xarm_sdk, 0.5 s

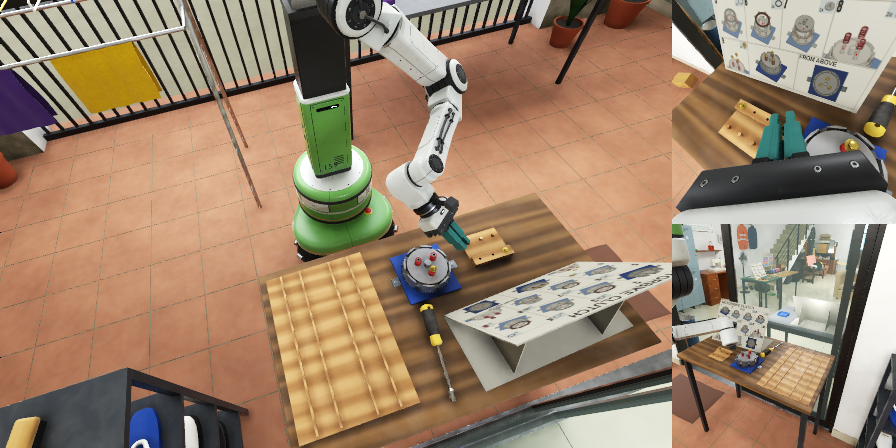R 721 163 114, 63 49 -60, 62 -78 0, 9. Base. Camera 1072 -222 884, -55 10 -83, 28 96 -7
arm.set_servo_cartesian([721.4, 162.6, 113.8, 179.8, -52.9, 38.5])
arm.set_gripper_position(81)
base.move(0.0, 0.0, 0.0)

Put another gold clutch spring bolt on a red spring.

arm.set_servo_cartesian([711.1, 99.3, 111.3, 180.0, -52.9, 26.8])
arm.set_gripper_position(59)
base.move(0.0, -0.1, 0.0)
